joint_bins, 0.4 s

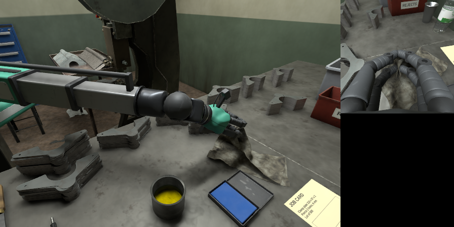R joints 8 168 168 49 -48 31, 1041 -6 867, 75 45 -49, 52 -86 0, 0, tips 18 -3 147, 18 6 148, -18 10 148, -18 -6 148. Torso joints 656. Camera 899 -538 1220, -12 85 -52, 99 14 -1

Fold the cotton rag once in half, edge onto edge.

119 141 141 116 132 140 1 128 128 128 128 128 128 128 128 128 128 128 128 128
